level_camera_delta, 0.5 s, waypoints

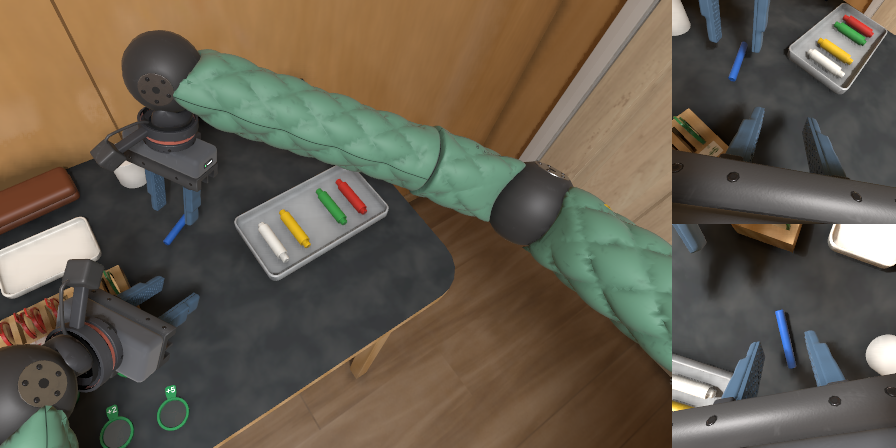R -193 550 343, -12 96 -26, -91 0 41, 45. L -168 539 205, 33 64 70, 91 -1 -42, 43. Camera 1419, 7 86 51, 100 -8 0

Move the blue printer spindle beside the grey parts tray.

R499533501500499500478 L500500500
